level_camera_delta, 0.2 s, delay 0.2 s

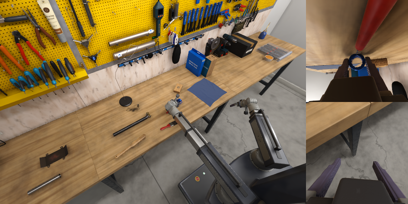R 785 1081 818, 7 88 47, 99 -1 -12, 80. L 229 1008 830, 46 57 68, -83 0 56, 40. Camera 1930, -1 78 63, 100 1 0

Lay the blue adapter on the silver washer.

R500496499 L500496500500500500460
